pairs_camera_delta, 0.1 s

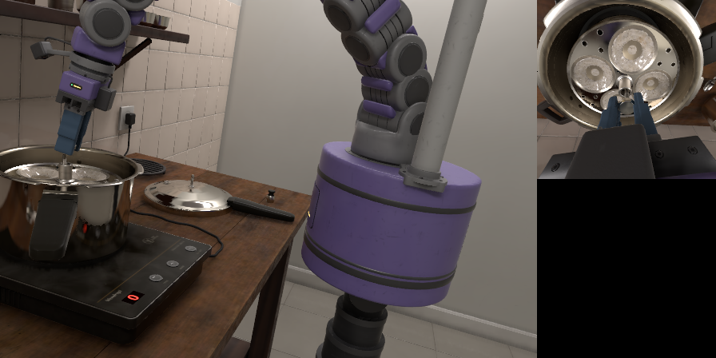R -339 -59 774, -37 90 24, 5 27 -96, 23. Base. Camera 450, 17 -95 -26

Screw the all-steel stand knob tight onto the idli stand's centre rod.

position x=+0 y=+3 z=+1 rotation rx=+0.0 ry=-0.1 rz=+0.3 grip=-22 | base forward=+0 left=+0 turn_left=+0.0
